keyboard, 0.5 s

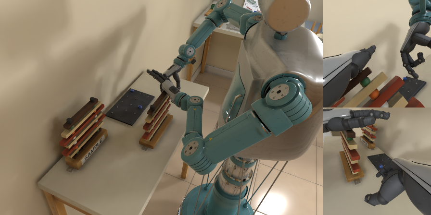R 96 810 1078, 12 87 -48, -97 0 -24, 39, tips 15 10 124, 15 84 125, 7 43 74. L 35 745 984, -52 68 52, 51 73 -45, 30, tips 55 -104 75, 27 -143 97, 4 -153 102. Camera 892, 4 65 76, 100 -6 0

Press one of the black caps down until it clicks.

L> a1 f12 w1 x1
